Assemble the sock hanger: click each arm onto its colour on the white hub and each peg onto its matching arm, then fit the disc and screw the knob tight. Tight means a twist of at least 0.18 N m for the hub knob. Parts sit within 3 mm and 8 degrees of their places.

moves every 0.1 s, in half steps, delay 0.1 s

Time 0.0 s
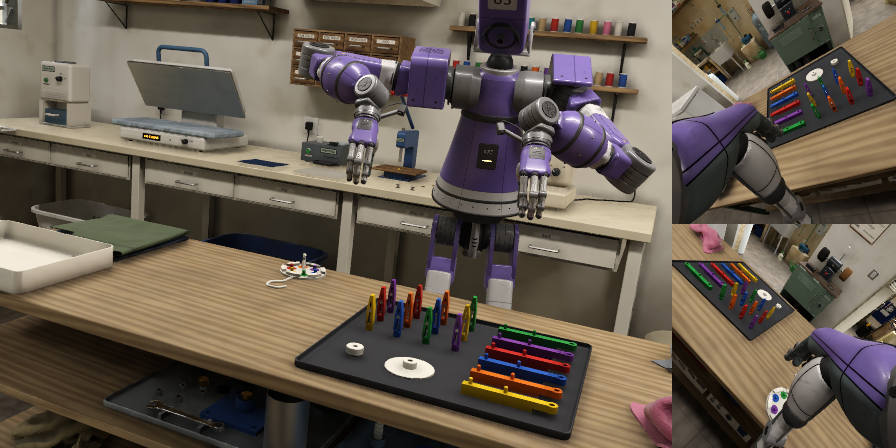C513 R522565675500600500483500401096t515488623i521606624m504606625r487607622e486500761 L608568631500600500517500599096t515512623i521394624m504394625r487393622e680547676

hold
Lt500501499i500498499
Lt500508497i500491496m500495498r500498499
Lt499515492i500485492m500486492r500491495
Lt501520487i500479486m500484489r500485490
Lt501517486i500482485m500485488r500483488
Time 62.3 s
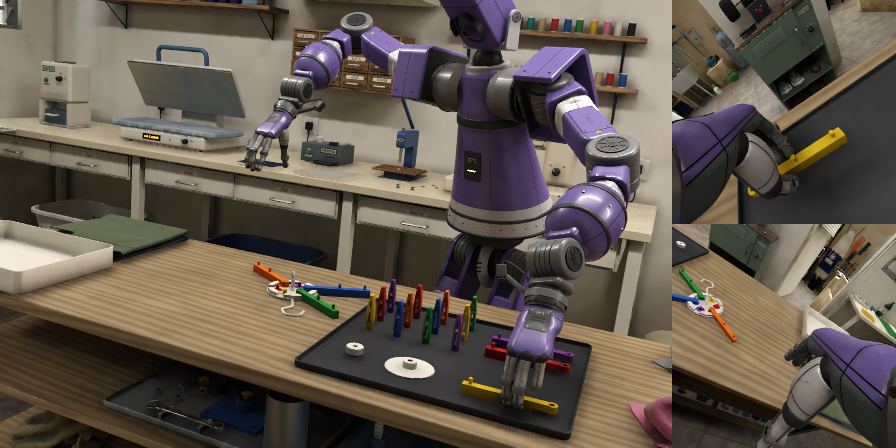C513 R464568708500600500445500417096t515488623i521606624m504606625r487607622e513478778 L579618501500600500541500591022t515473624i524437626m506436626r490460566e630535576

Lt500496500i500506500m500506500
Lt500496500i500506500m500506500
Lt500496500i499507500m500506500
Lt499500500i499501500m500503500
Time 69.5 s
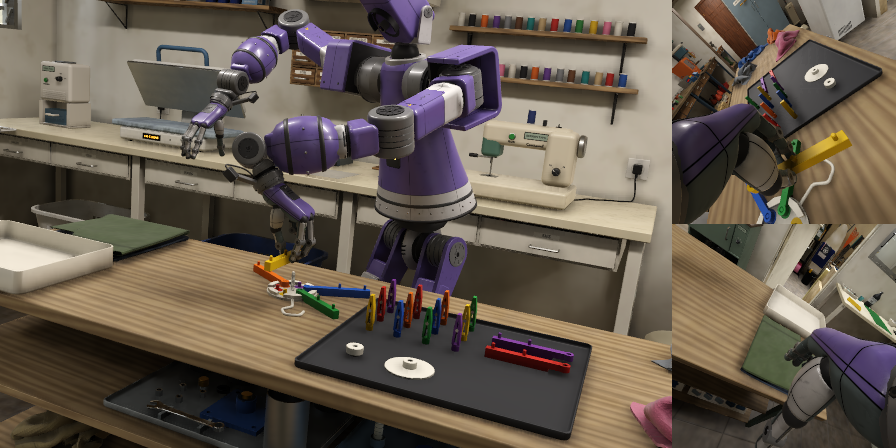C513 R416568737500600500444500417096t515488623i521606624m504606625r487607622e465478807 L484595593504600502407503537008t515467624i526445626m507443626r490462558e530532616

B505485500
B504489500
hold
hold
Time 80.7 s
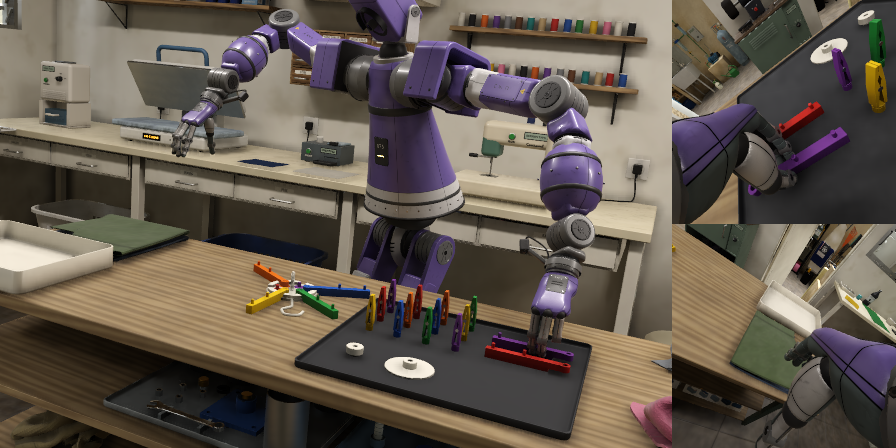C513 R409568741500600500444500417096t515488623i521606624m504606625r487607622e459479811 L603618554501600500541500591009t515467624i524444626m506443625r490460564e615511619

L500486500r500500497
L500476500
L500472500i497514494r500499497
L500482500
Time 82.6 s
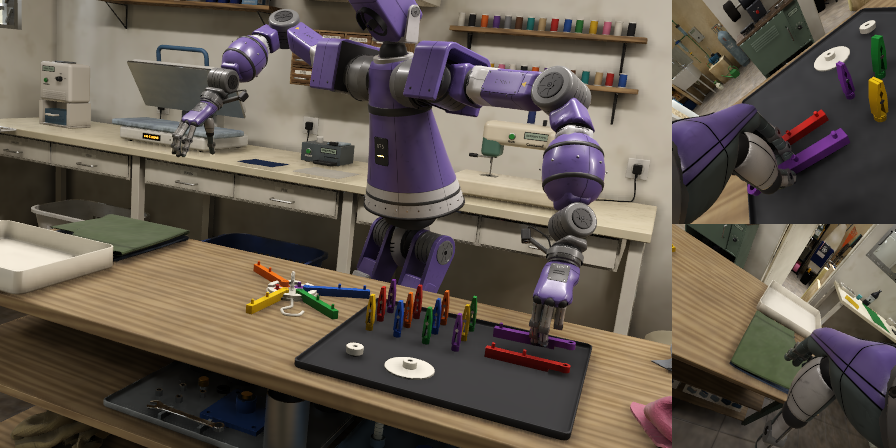C513 R409568741500600500444500417096t515488623i521606624m504606625r487607622e459479811 L603613554501600500541500591008t514467625i523444626m506443625r490463559e615506620

L498440502
L493438507502502500500
L476452520502510500500
L456468533500518500500
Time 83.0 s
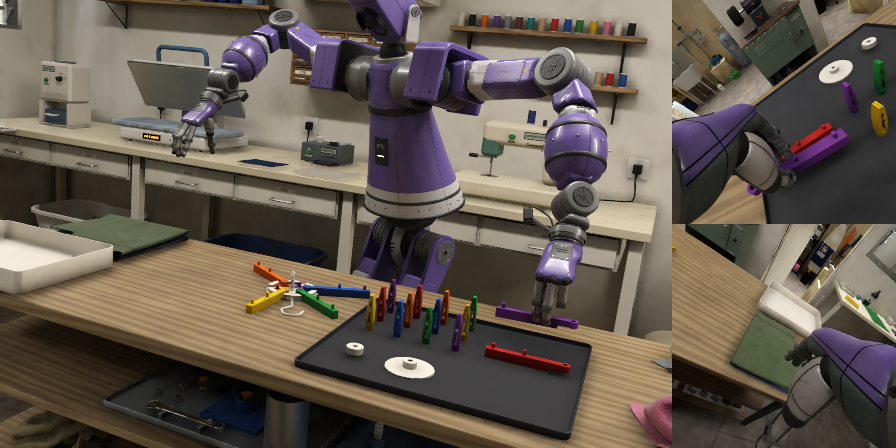C513 R409568741500600500444500417096t515488623i521606624m504606625r487607622e459479811 L602601555501600500541500591008t514467625i523444626m506443625r490463559e616496621

L437484548500528500500
L427496558500532500500
L420500563500534500500
L415500567502536500500
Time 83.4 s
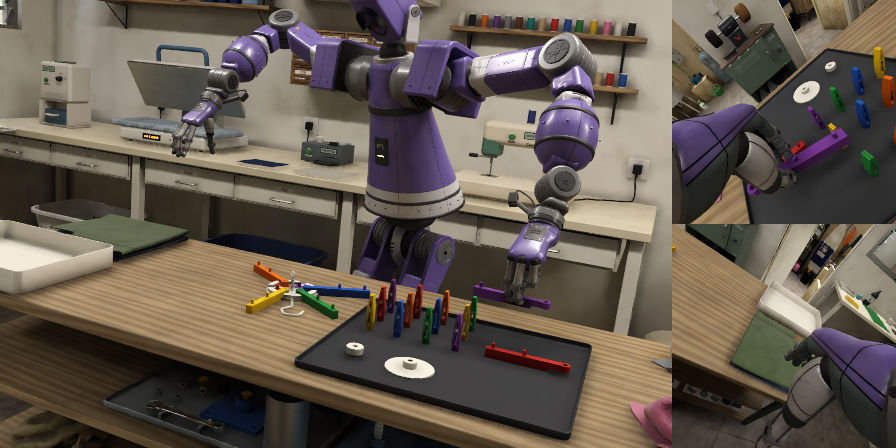C513 R409568741500600500444500417096t515488623i521606624m504606625r487607622e459479811 L590597564501600500557500582008t514467625i523444626m506443625r490463559e618490625

L420500565502536500500
L418500565500536500500
L418500563500534502500
L418502565502534502500
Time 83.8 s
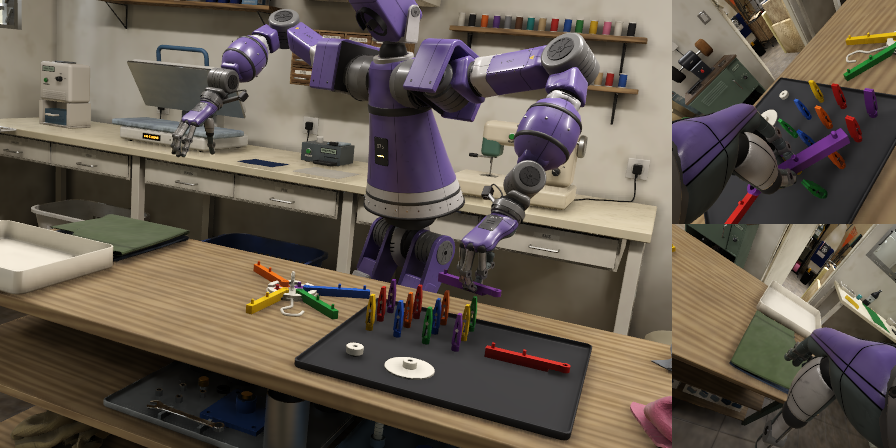C513 R409568741500600500444500417096t515488623i521606624m504606625r487607622e459479811 L572597578502600499577499564008t514467625i523444626m506443625r490463559e620490626

L418500565502536500500
L418500565500536498500
L418502565500534500500
L417500567500534500500
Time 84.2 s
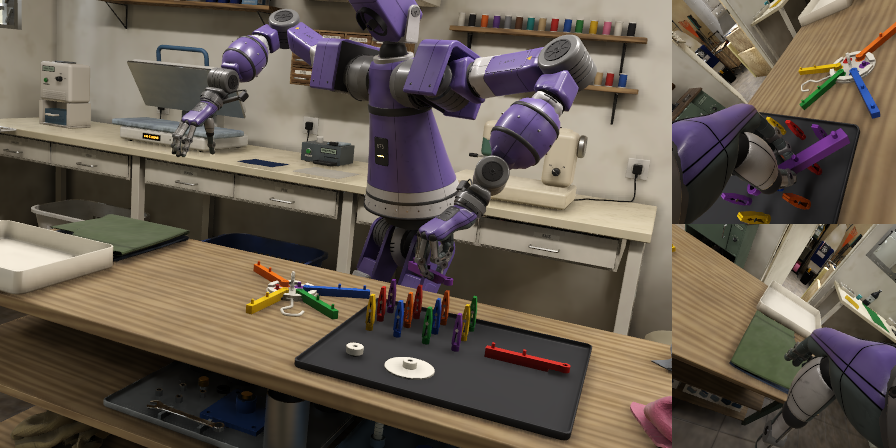C513 R409568741500600500444500417096t515488623i521606624m504606625r487607622e459479811 L554597592502600499591499542008t514467625i523444626m506443625r490463559e617491623

L418500565500536500500
L418500565502536500500
L418500565502536500500
L416500563500534502500e494578489
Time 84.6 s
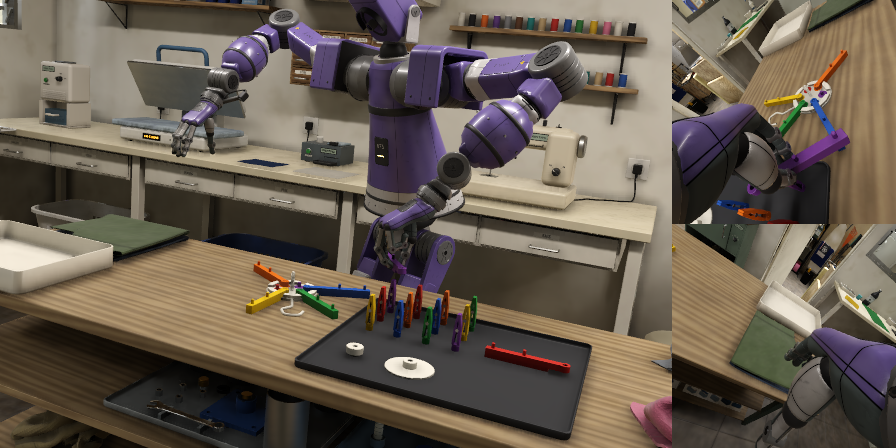C513 R409568741500600500444500417096t515488623i521606624m504606625r487607622e459478811 L536597606502600499599498517008t514467625i523444626m506443625r490463559e611496617

L421500559500532502500e523642510
L425498556500532502500e517678529
L425496558500534500500
L418500565500536500500
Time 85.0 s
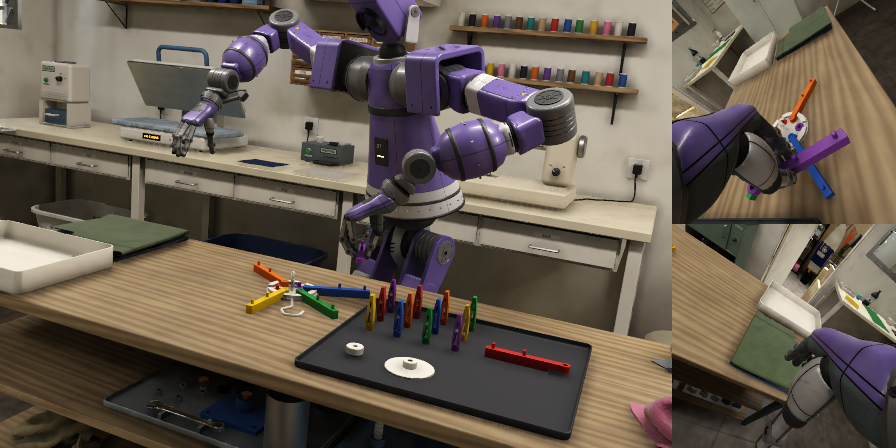C513 R409568741500600500444500417096t515488623i521606624m504606625r487607622e459478811 L519597619501600498600499492008t514467625i523444626m506443625r490463559e612522619

L418498563498534502500
L423502558498532500500
L437512548500526500500
L455526535500518500500
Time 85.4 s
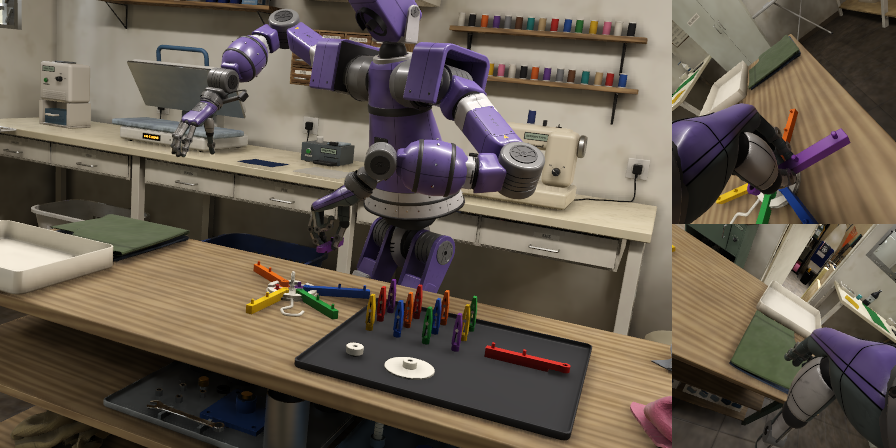C513 R409568741500600500444500417096t515488623i521606624m504606625r487607622e459478811 L502598632501600497594498467008t514467625i523444626m506443625r490463559e597549621

L476548522500512500500
L491564507
L500566502
L502556500
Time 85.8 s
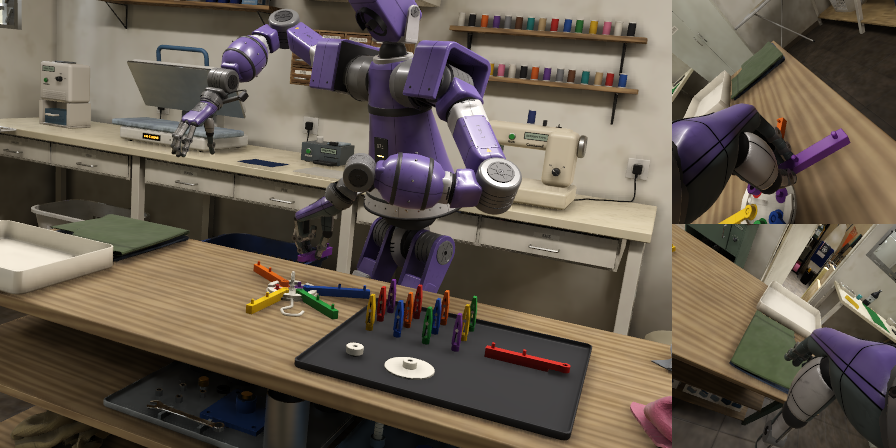C513 R409568741500600500444500417096t515488623i521606624m504606625r487607622e459479811 L496607637501600497591498458008t514467625i523444626m506443625r490463559e590557624

L502534500
L500512500
hold
hold
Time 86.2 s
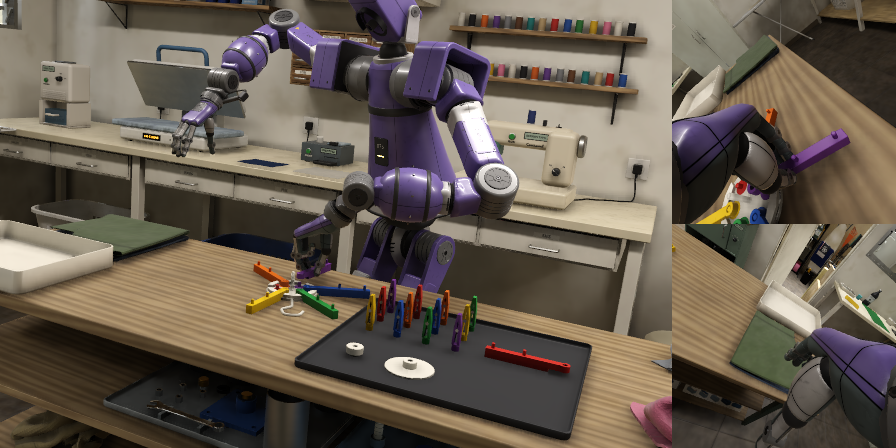C513 R409568741500600500444500417096t515488623i521606624m504606625r487607622e459479811 L496615637501600497591498458008t514467625i523444626m506443625r490463559e590560626

hold
L500506500
L498510500
L498510500
L500510500
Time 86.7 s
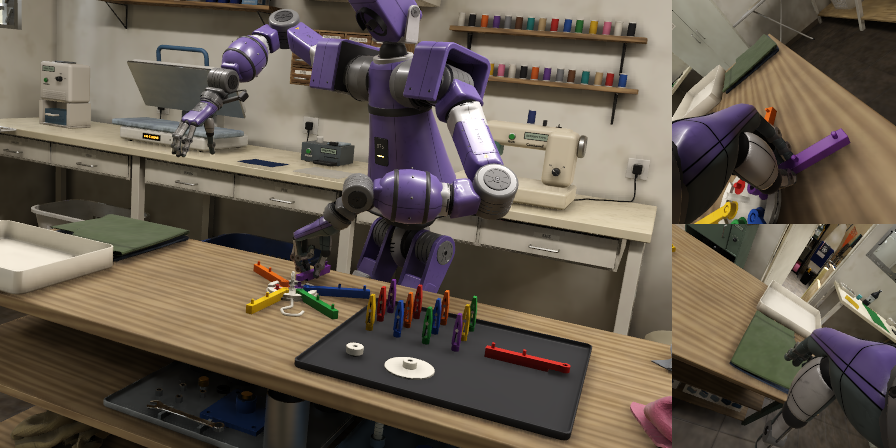C513 R409568741500600500444500417096t515488623i521606624m504606625r487607622e459479811 L495616637501600497591498458008t514467625i523444626m506443625r490463559e589560627

L502514500
L500516500
L500510500
hold
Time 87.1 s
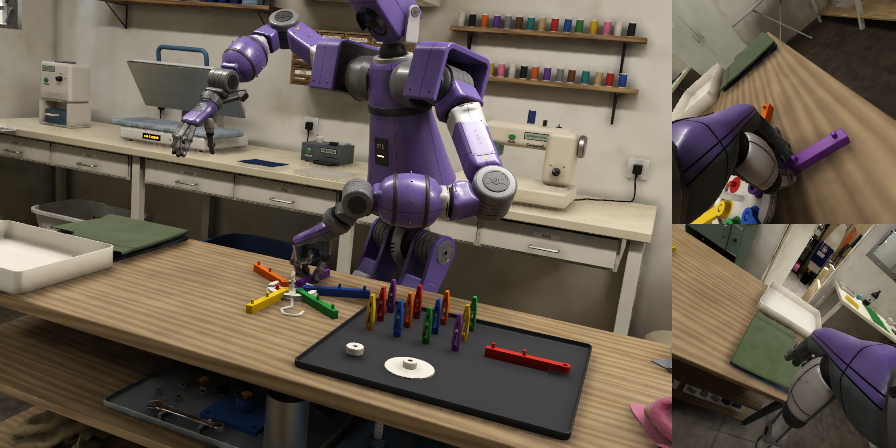C513 R409568741500600500444500417096t515488623i521606624m504606625r487607622e459479811 L496619637501600497591498458008t514467625i523444626m506443625r490463559e589561627

L500500500
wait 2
L500506500
L500510500
L500512500
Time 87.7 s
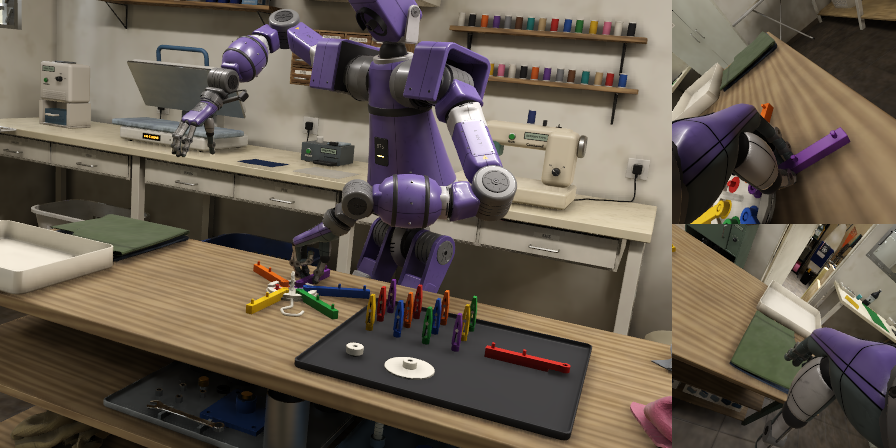C513 R409568741500600500444500417096t515488623i521606624m504606625r487607622e459479811 L495619637500600497591498458008t514467625i523444625m506444625r490463559e589561627

L500514500500500500500
hold
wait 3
L502506500
L502498500
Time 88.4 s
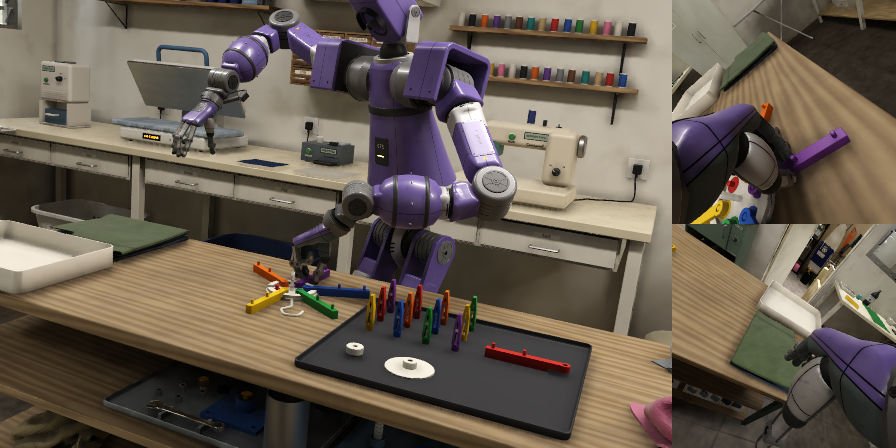C513 R410568741500600500444500417096t515488623i521606624m504606625r487607622e459479811 L495620637500600497591499458008t514467625i523445625m506444625r490463559e589561628

L500494500
L500492500
L500492500
hold
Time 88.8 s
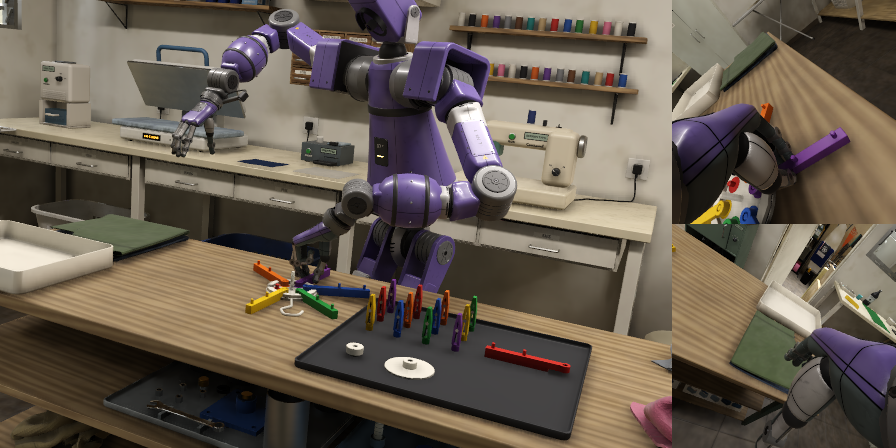C513 R409568741500600500444500417096t515488623i521606624m504606625r487607622e459479811 L496619637501600497591498458008t514467625i523444625m506444625r490463559e589561627

hold
hold
L500504500t502485496i499507498m500507497
L500508500t499500500i500501500m500501500
Lt500501500i500499500m500499500
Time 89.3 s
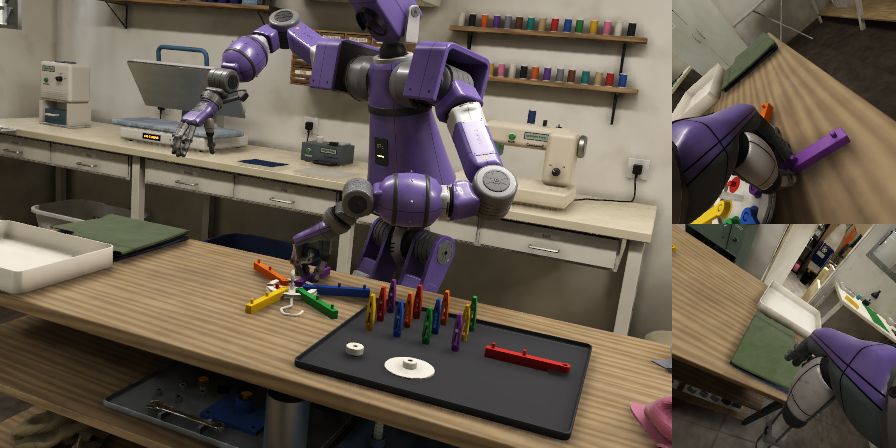C513 R409568741500600500444500417096t515488623i521606624m504606625r487607622e459479811 L496619637500600497591499458009t514467625i523444626m506443625r490463559e589561627

Lt500501500i500498500m500498500
Lt500501499i500498499m500498499
L500494500t500502499i500497499m500497499
L500476500t500507499i500491500m500492500r500499503
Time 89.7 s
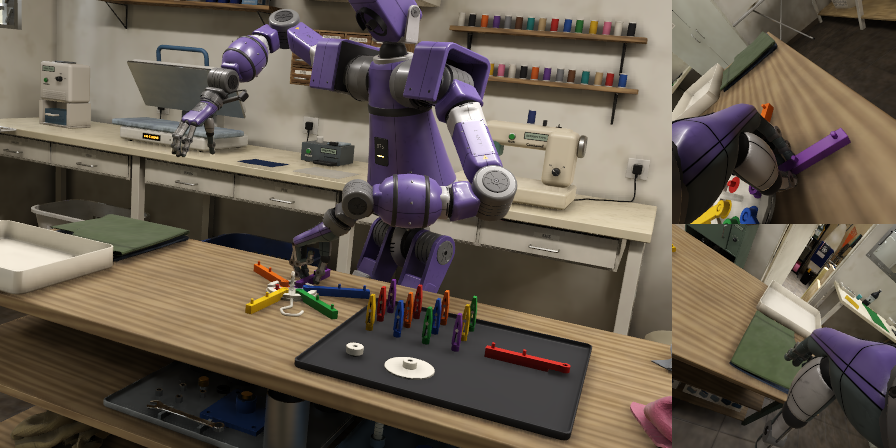C513 R409568741500600500444500417096t515488623i521606624m504606625r487607622e459479811 L496619637500600497591499458014t514470625i524442626m507441625r490463559e589561627

L500456498t501511500i500486501m500487501r500499504
L503440496t501508500i500488500r500498505
L510432492502496500500r500498504
L526430476502488500500i500498500m500498500
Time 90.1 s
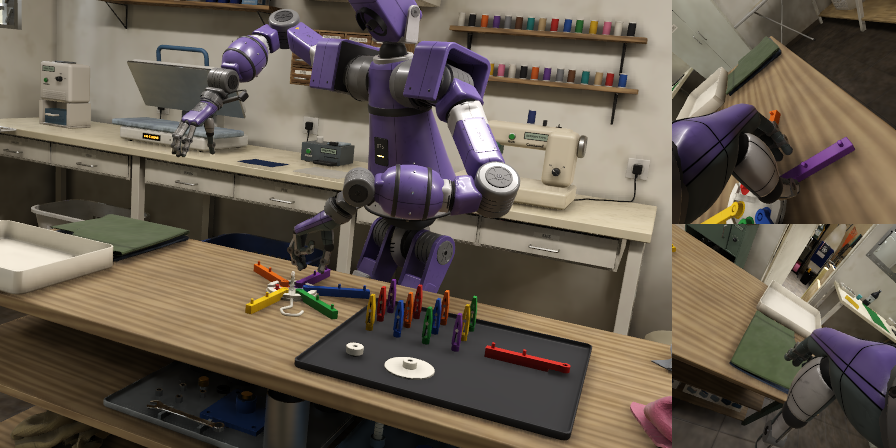C513 R409568741500600500444500417096t515488623i521606624m504606625r487607622e459479811 L496611637500600497591499458035t515479624i524429626m507429626r490461563e590558625

L546442459500480500500t500499500r500499502
L563458442500472500500t500499500
L570478433502468500500
L575490428502466498500
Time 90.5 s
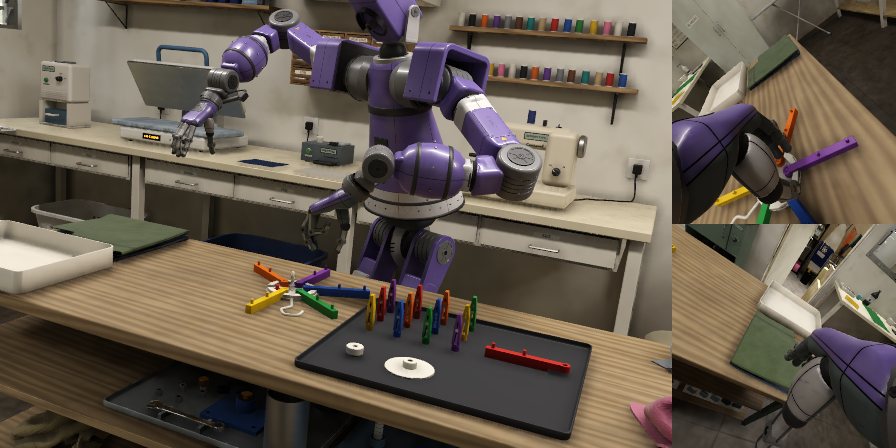C513 R409568741500600500444500417096t515488623i521606624m504606625r487607622e459479811 L505598629500600498596499472037t515479624i524427626m507427626r490460566e601546621

L575498428500466498500
L575502428500466500500
L573502429500468500500e485322467
L571500429500468500500e467348482
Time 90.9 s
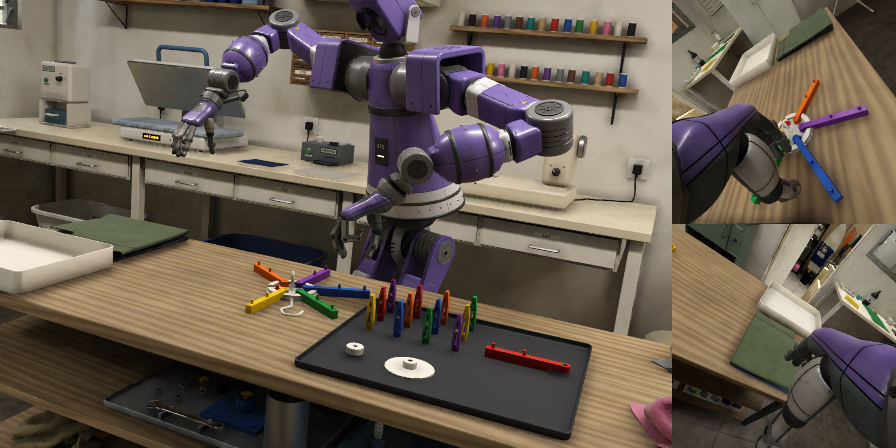C513 R409568741500600500444500417096t515488623i521606624m504606625r487607622e459479811 L521597613501600498600499497037t515479624i524427626m507427626r490460566e612518618

L573498427500466500500e486402502
L578498426500466500500e498440510
L580500426500466500500
L577502428500466500500
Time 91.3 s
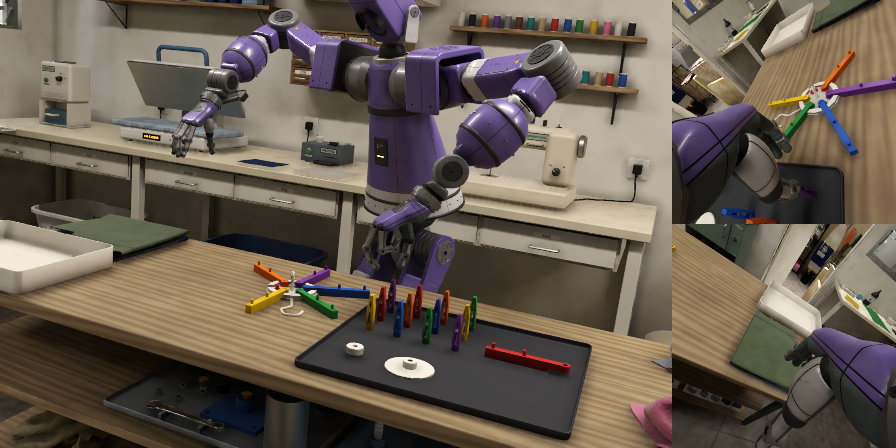C513 R409568741500600500444500417096t515488623i521606624m504606625r487607622e459479811 L537597598501600499598500522037t515479624i524427626m507427626r490460566e608494616

L575504428500466500500
L573500427500466500500
L573500427500466498500e479478494
L578500426500466498500e475482492
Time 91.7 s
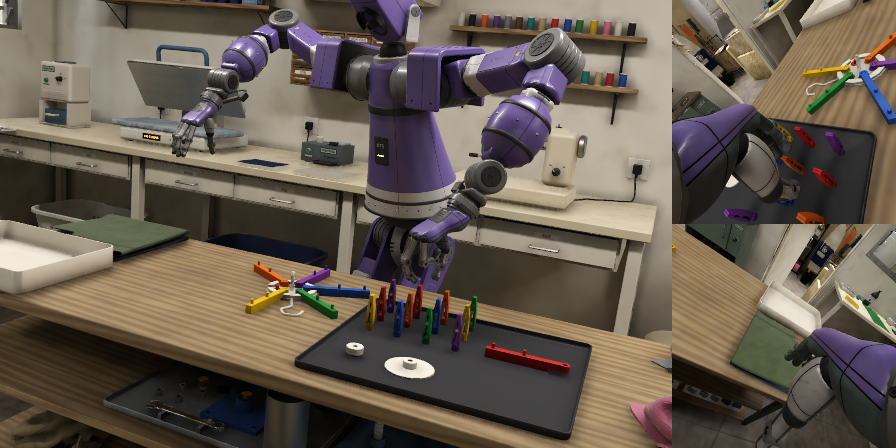C513 R409568741500600500444500417096t515488623i521606624m504606625r487607622e459479811 L554597582500600500589500546037t515479624i524427626m507427626r490460566e608488618

L576500426500466500500e483492493
L575500428500466500500e485500491
L575500428500466500500e488508490
L575502428498466500500e486514487
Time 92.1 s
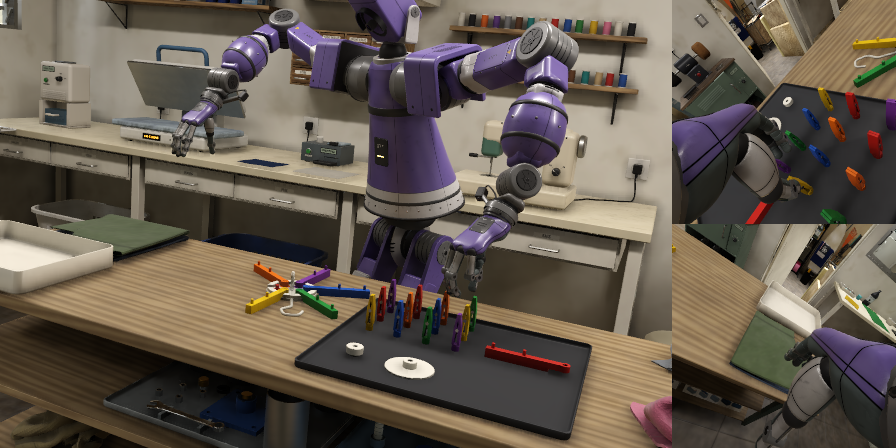C513 R409568741500600500444500417096t515488623i521606624m504606625r487607622e459478811 L570597566500600500574500567037t515479624i524427626m507427626r490460566e603486616

L576502426498466500500e486522485
L575510428500466500500
L571520429500466500500
L559536441498472498500
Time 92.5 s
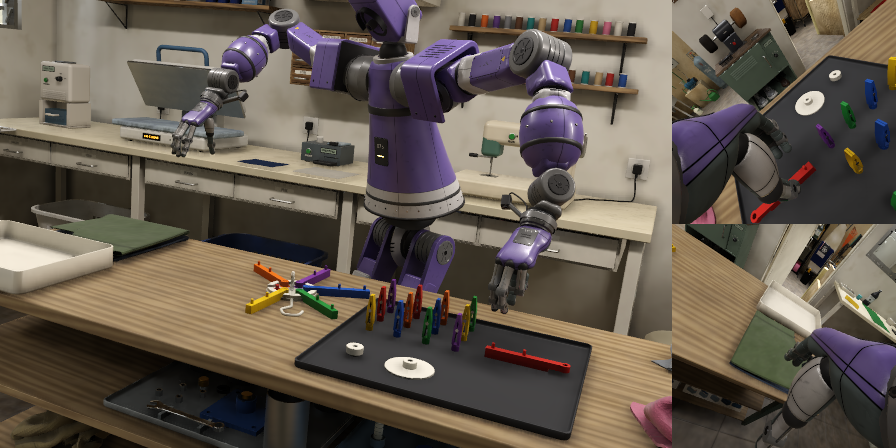C513 R409568741500600500444500417096t515488623i521606624m504606625r487607622e459478811 L587598551499600501555500583037t515479624i524427626m507427626r490460566e600490612

L547552453498478498500
L529556475498488500500
L514550490498494500500
L507530497
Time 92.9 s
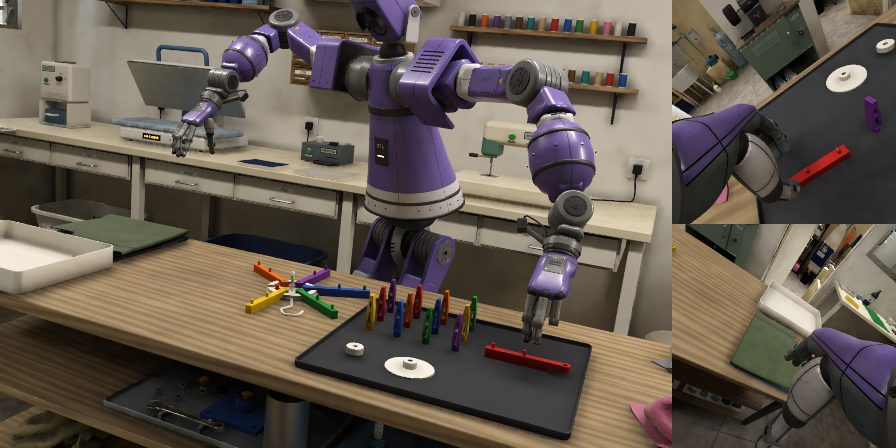C513 R409568741500600500444500417096t515488623i521606624m504606625r487607622e459478811 L596607541500600501542499591037t515479624i524427626m507427626r490460566e600504610

L502510498
hold
hold
L500514502t500498501i500504500m500504500
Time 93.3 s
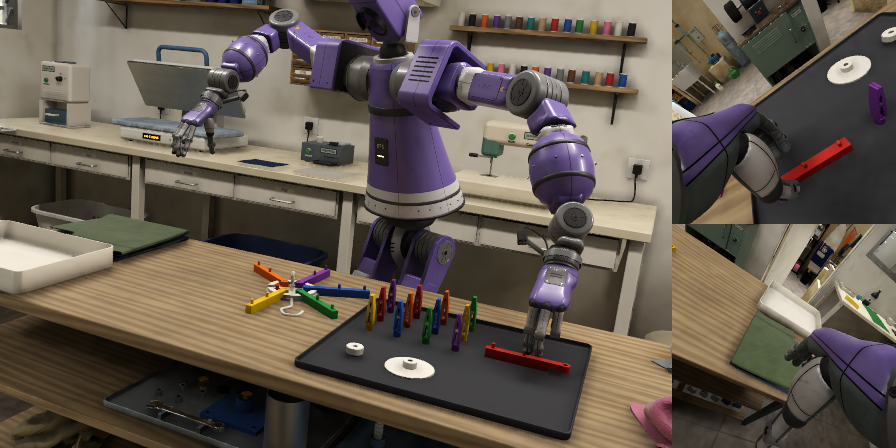C513 R409568741500600500444500417096t515488623i521606624m504606625r487607622e459478811 L597611541500600500540500591037t515479624i524427626m507427626r490460566e601509611

L498524500t500496501i500506500m500506500
L500524500t500495500i500506500m500506500e490522496
L500518500498500500500t500493500i500506500m500506500e485514493
L500510502t500494500i500506500m500506500e491508494
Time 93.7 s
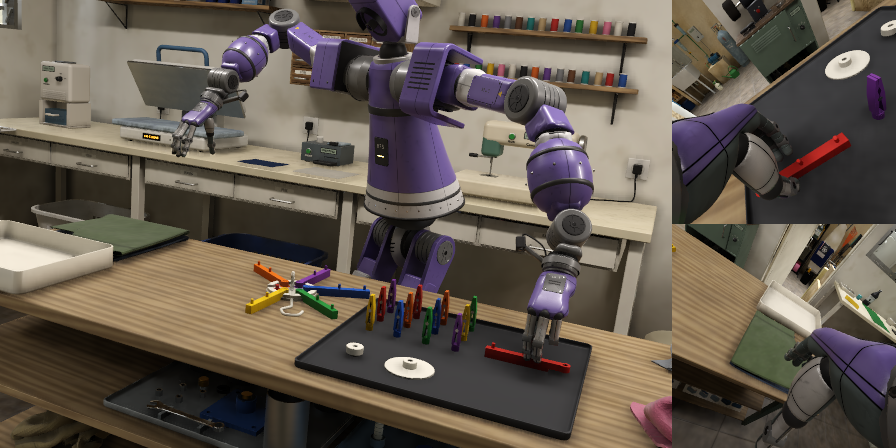C513 R409568741500600500444500417096t515488623i521606624m504606625r487607622e459478811 L597615541500600500541500591028t515476625i524433626m507433626r490460566e600512610

Lt500495500i500506500m500506500e498500500
L500500500t500494500i500506500m500506500
Lt500494500i500506500m500506500
Lt500494500i500506500m500506500
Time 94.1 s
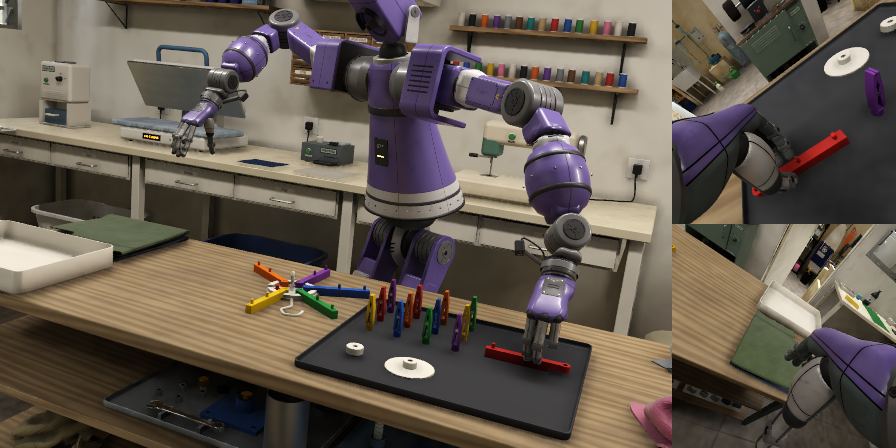C513 R409568741500600500444500417096t515488623i521606624m504606625r487607622e459478811 L597616541500600499540500591014t515469625i524440626m507440626r490460566e599513610

Lt500500499i500497499m500497499
Lt500506498i500490498m499489498
Lt500513498i499482498m499483498
Li500487500
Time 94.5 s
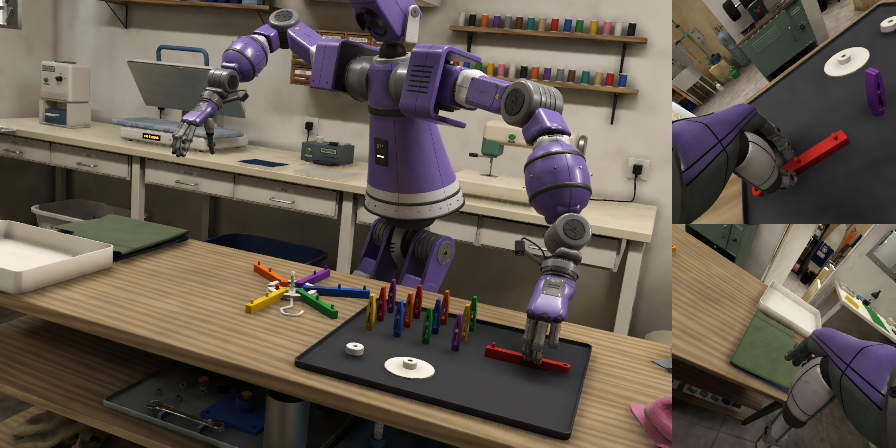C513 R409568741500600500444500417096t515488623i521606624m504606625r487607622e459478811 L597616541500600499540500591016t515469625i524439625m507438625r490460566e599513610

Lt500507501i500494501m500494501
Lt500501501i500500501m500500501
hold
Lt500499500
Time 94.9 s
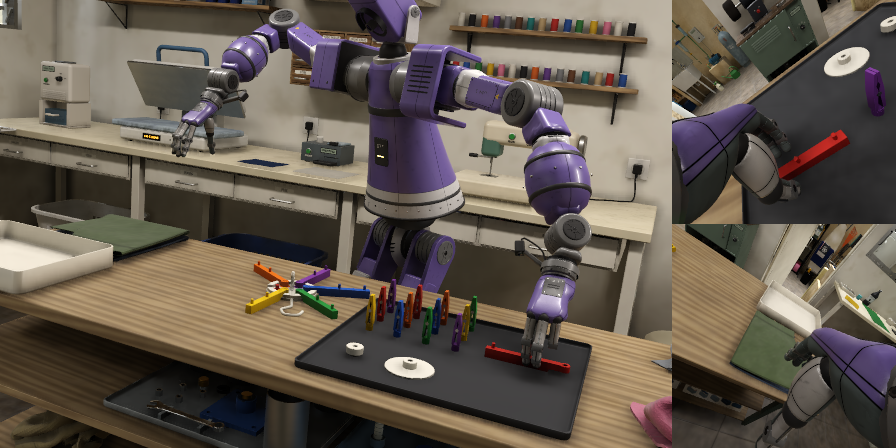C513 R409568741500600500444500417096t515488623i521606624m504606625r487607622e459478811 L597616541500600499540500591040t515480625i524426625m506426625r490460566e599513610

hold
hold
L500496500
L500482500
L498464500
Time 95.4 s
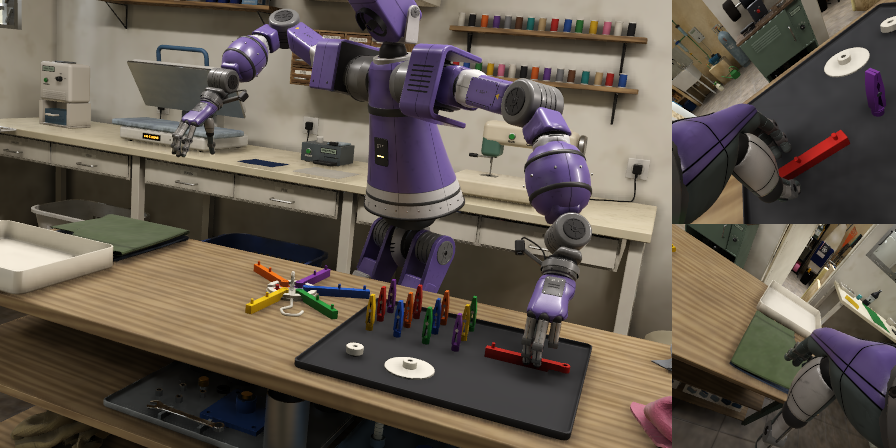C513 R409568741500600500444500417096t515488623i521606624m504606625r487607622e459478811 L597615541500600499540500591038t515479625i523427626m506427625r490460566e599513610

L498446500
L498432500
L498420500
L500410500e468420499
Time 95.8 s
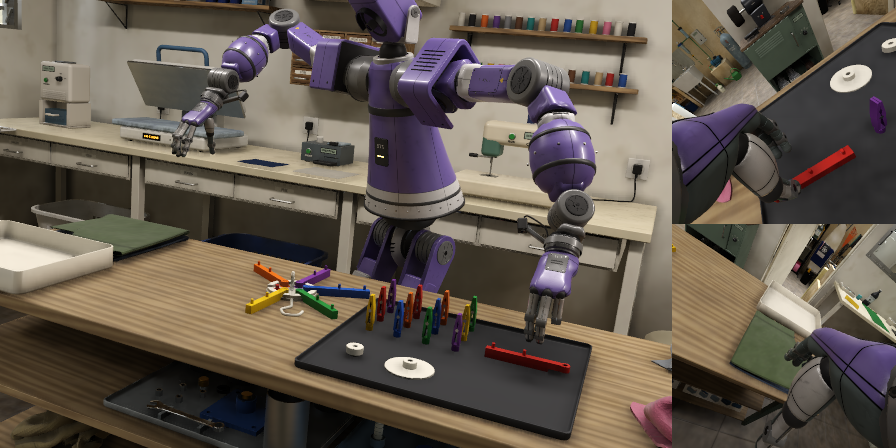C513 R409568741500600500444500417096t515488623i521606624m504606625r487607622e459478811 L597603541500600499540501591038t515479625i523427626m506427625r490460566e600502611

L502414500e464426500
L502428500
L500456500
hold
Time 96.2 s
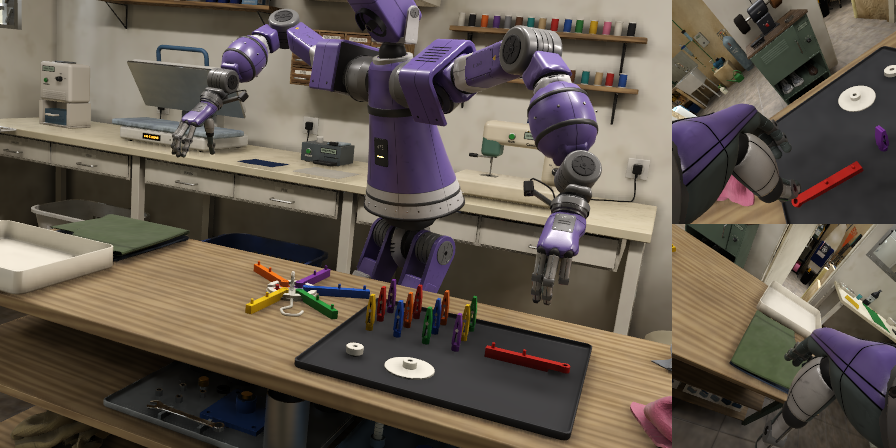C513 R409568741500600500444500417096t515488623i521606624m504606625r487607622e459478810 L597586541500600499540501592038t515479625i523427626m506427625r490460566e595487611

L500500500
hold
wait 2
L498500500
hold
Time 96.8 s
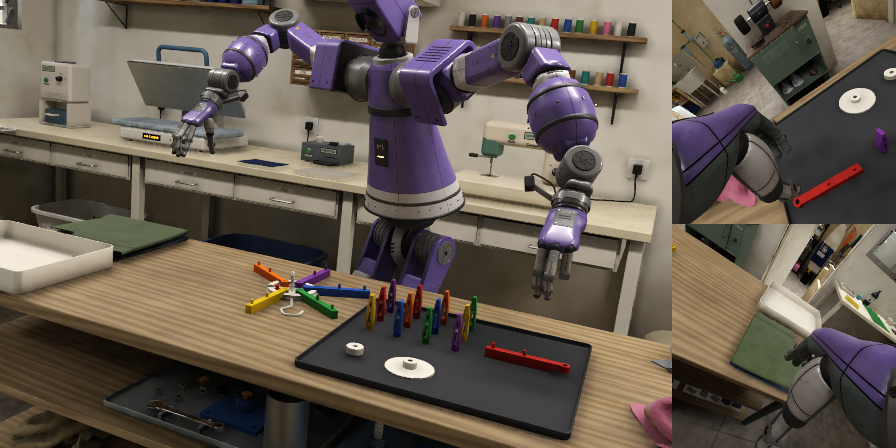C513 R409568741500600500444500417096t515488623i521606624m504606625r487607622e459478810 L597585541500600499540501591038t515479625i523427626m506427625r490460566e594485611

L498500500
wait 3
L498502500
L492508499500502500500
L487516496498502500500
L477522492494504499500
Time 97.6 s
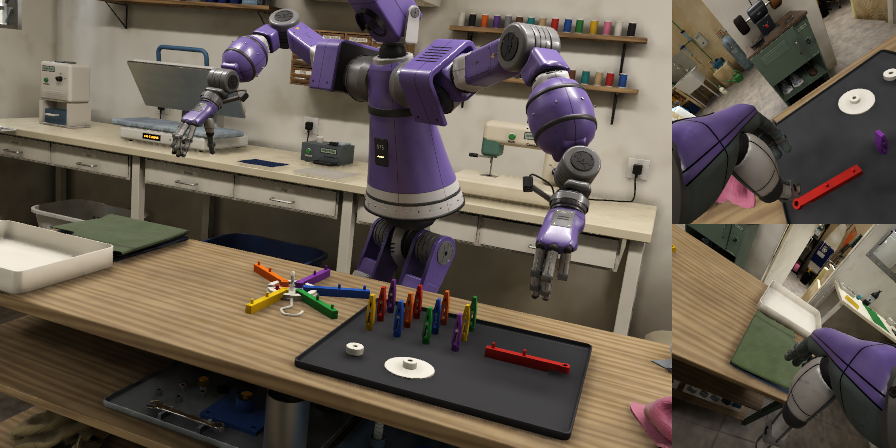C513 R409568741500600500444500417096t515488623i521606624m504606625r487607622e459478810 L596586541500600499541501591038t515479625i523427626m506427625r490460566e593486611

L467526490492506501500
L459530489492506501500
L452528486490504500500
L445524480488504500500
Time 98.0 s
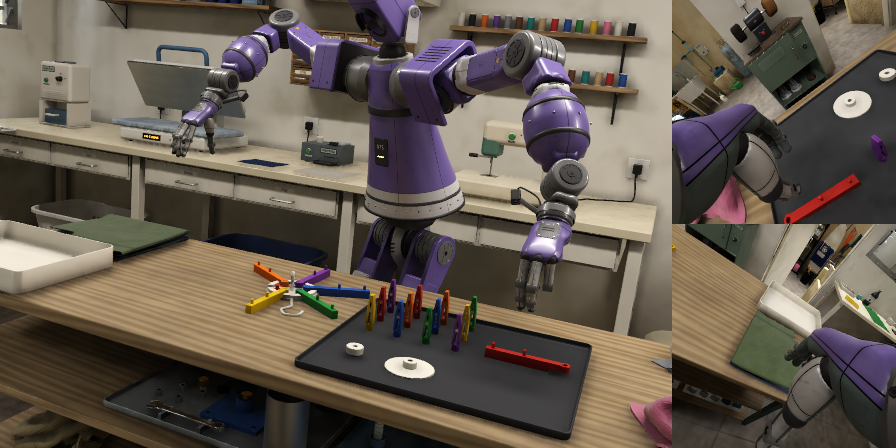C513 R409568741500600500444500417096t515488623i521606624m504606625r487607622e459478810 L589592539500600495544505590038t515479625i523427626m506427625r490460566e597491611

L441518478486504498500
L443508476486504498500
L446496474488502498500
L456486472489498496500e531564518
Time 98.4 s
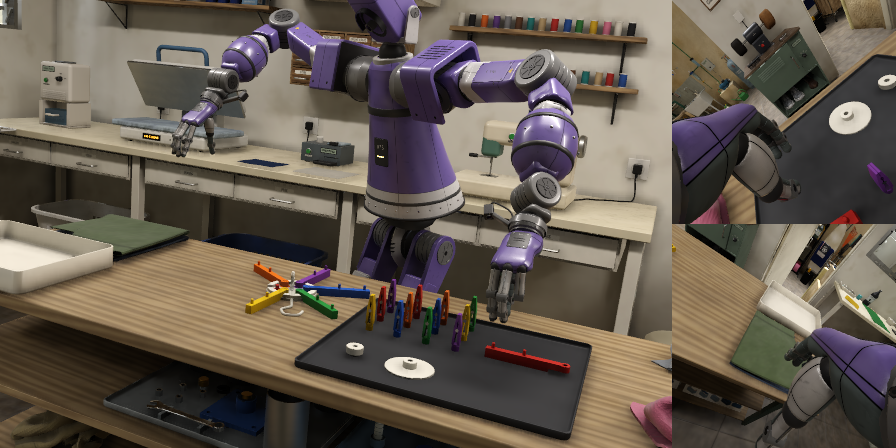C513 R409568741500600500444500417096t515488623i521606624m504606625r487607622e459478810 L577596534501599485547512588038t515479625i523427626m506427625r490460566e605501613

L466476472490496496500e535572522
L482468475494496497500e530572524
L499466482496494497500e524572524
L518464487500494498500e521574530
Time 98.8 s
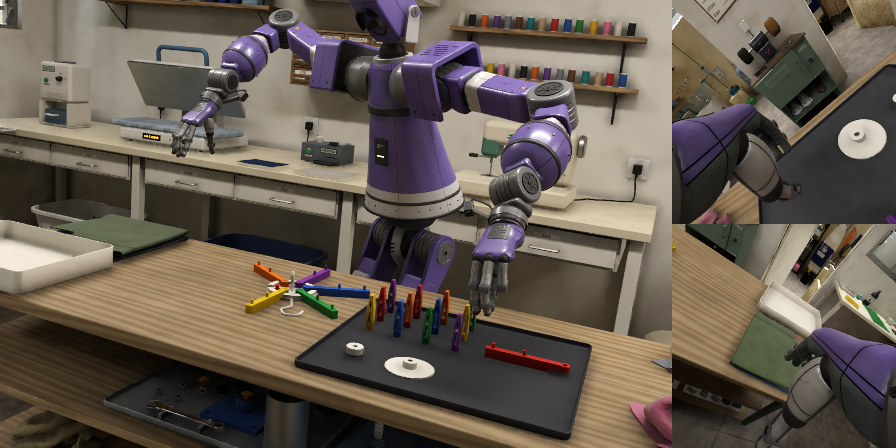C513 R409568741500600500444500417096t515488623i521606624m504606625r487607622e459478810 L570591528505598480545516588038t515479625i523427626m506427625r490460566e612515617

L532466493504494499500e515572531
L542472503506494499500e509568528
L553482513510494500500e507566532
L557488522512496500500e501562531
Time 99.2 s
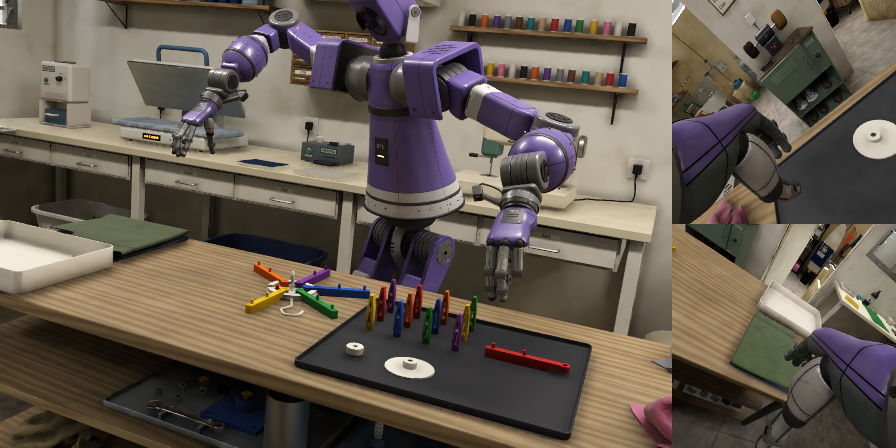C513 R409568741500600500444500417096t515488623i521606624m504606625r487607622e459478811 L576584527506598482541513590038t515479625i523427626m506427625r490460566e615530624

L558496528514498502500e497556528
L553502532513500504500e496548526
L549508533511500504500e496544524
L543510532511502504500e494536521
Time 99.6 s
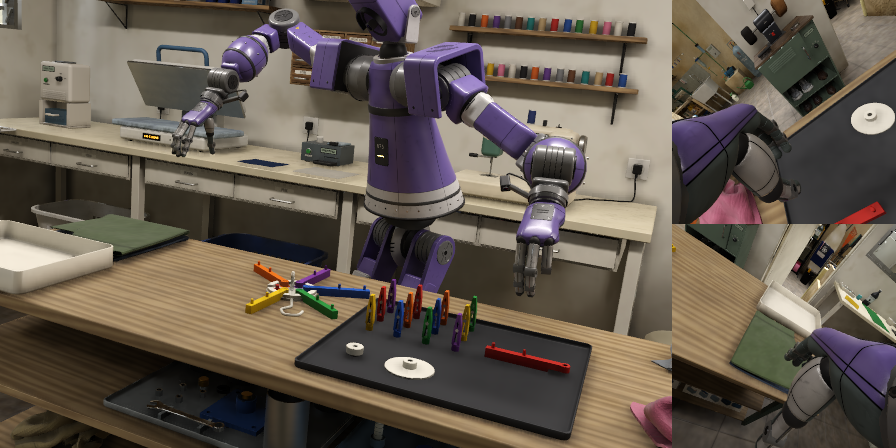C513 R409568741500600500444500417096t515488623i521606624m504606625r487607622e459478810 L588583533504600492539506592038t515479625i523427626m506427625r490460566e615543630

L533512530510502504500e495528517
L524508524508502503500e494522513
L517508517506500503500e495514507
L509504508e497506504
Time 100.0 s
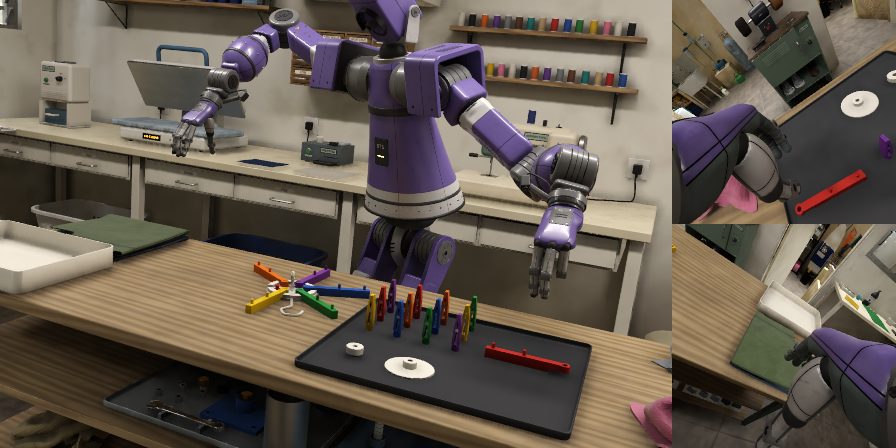C513 R409568741500600500444500417096t515488623i521606624m504606625r487607622e459478810 L596585540501600499541501591038t515479625i523427626m506427625r490460566e614550634

hold
L500500500
L500500500
hold
L500506500
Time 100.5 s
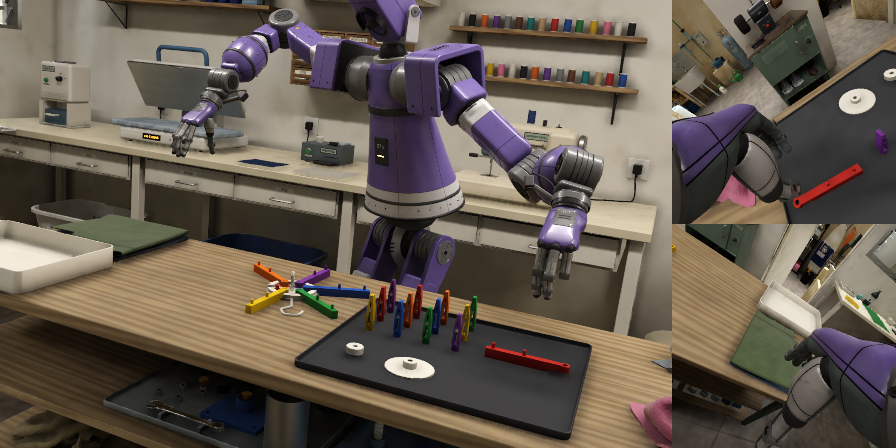C513 R409568741500600500444500417096t515488623i521606624m504606625r487607622e459478810 L597586541500600500540500592038t515479625i523427626m506427625r490460566e614551635

L500522500500502500500
L500542498
L500560498
L500572500
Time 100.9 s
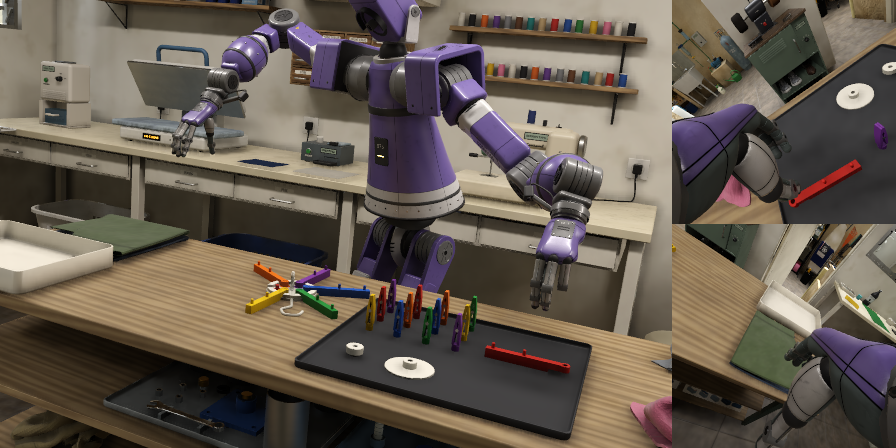C513 R409568741500600500444500417096t515488623i521606624m504606625r487607622e459478810 L597592541500600500541500591038t515479625i523427626m506427625r490460566e613552635

L500574500
L500570500
L500558500
L500540500
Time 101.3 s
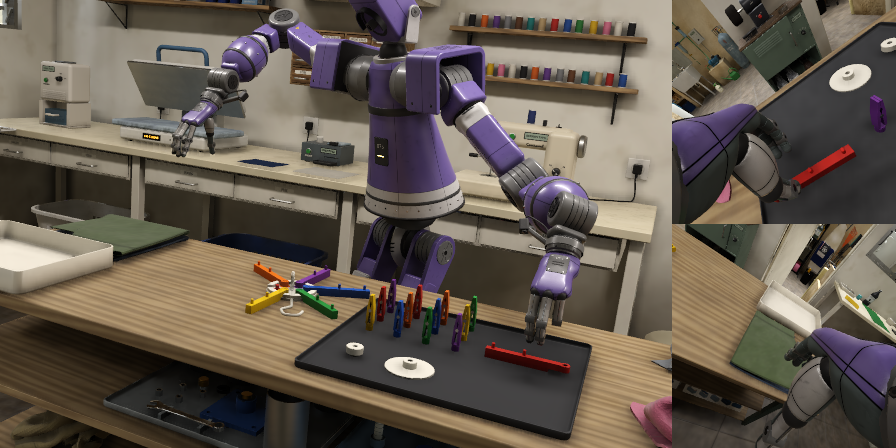C513 R409568741500600500444500417096t515488623i521606624m504606625r487607622e459478810 L597607541500600500541500591038t515479625i523427626m506427625r490460566e609556635

L500518502
hold
L500500500
hold
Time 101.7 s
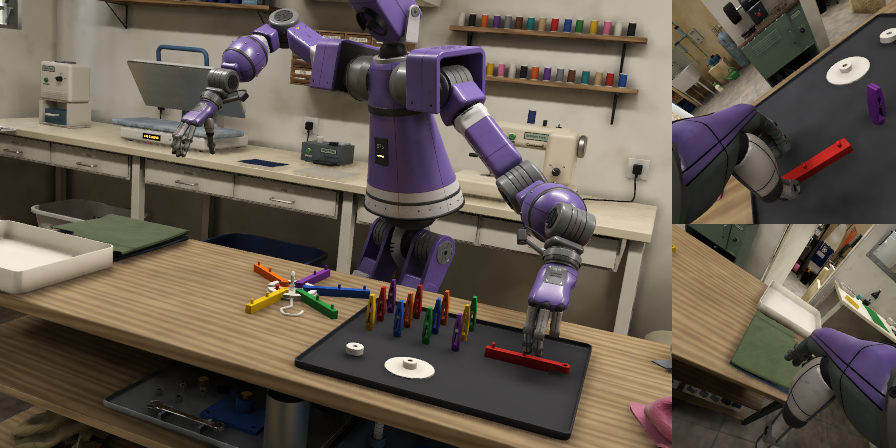C513 R409568741500600500444500417096t515488623i521606624m504606625r487607622e459478810 L597611541500600500541500591038t515479625i523427626m506427625r490460566e608557635

L500504500t500495500i500505500m500505500
L502516500
L502526500t500495500i500506500m500505500
L500530500t500495500i500506500m500505500
